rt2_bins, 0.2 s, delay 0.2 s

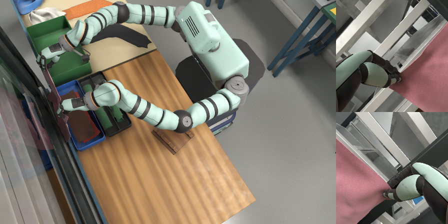R 814 -168 1076, 54 0 -84, 84 -1 54, 0, tips 13 33 105, 18 42 105, 4 42 105. L 824 46 1078, 57 -11 -82, -80 15 -58, 0, tips 17 -37 104, 20 -44 106, 4 -38 104. Base. Camera 741 506 1938, -27 -31 -91, -87 49 8

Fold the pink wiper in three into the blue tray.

0 126 128 127 128 128 128 255 128 128 128 128 128 128 128 128 128 125 128 126 128 128 128 255 128 128 128 128 128 128 128 128 128 128 128 128
